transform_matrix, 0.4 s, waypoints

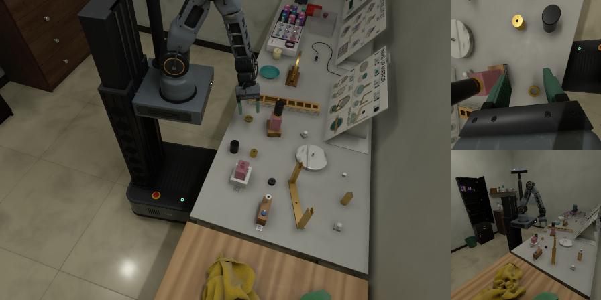R 369 -29 899, 23 -46 -86, -97 -15 -18, 59. Base. Camera 366 -922 1777, -6 60 -80, 99 16 5
matrix: 0.047 -0.973 0.227 0.369 -0.873 -0.151 -0.464 -0.029 0.485 -0.176 -0.856 0.899; gripper: 0.059
base: 0.000 0.000 0.000

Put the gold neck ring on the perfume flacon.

matrix: 0.465 -0.826 0.319 0.369 -0.713 -0.563 -0.418 0.021 0.525 -0.033 -0.851 0.861
